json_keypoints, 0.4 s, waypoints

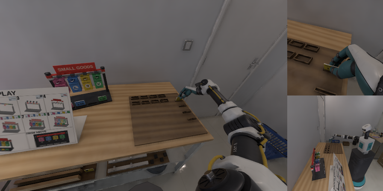R 482 -652 56, 25 44 -86, 92 -37 8, 0, tips 15 38 124, 24 52 126, 6 54 125, -10 40 66, -21 39 59. Base. Head -31 33. Camera 126 -52 539, 65 -43 -62, -51 -86 6
{"arm": {"points": [452.1, -705.0, 159.7, 473.0, -648.3, 55.6, 491.5, -655.7, 57.1], "thumb": [15.3, 38.0, 124.4], "index": [23.7, 52.3, 125.7], "middle": [6.2, 53.6, 125.1], "ring": [-9.8, 40.4, 65.6], "little": [-21.4, 38.9, 59.3]}, "base": [0.0, 0.0, 0.000], "head": [-0.538, 0.568]}

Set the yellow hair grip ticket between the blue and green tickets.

{"arm": {"points": [463.2, -685.4, 186.1, 484.2, -628.9, 81.8, 502.7, -636.4, 83.4], "thumb": [16.2, 52.8, 118.6], "index": [21.4, 44.3, 122.6], "middle": [5.4, 47.4, 121.9], "ring": [-9.8, 40.4, 61.0], "little": [-20.0, 39.5, 55.1]}, "base": [0.1, -0.8, 0.001]}
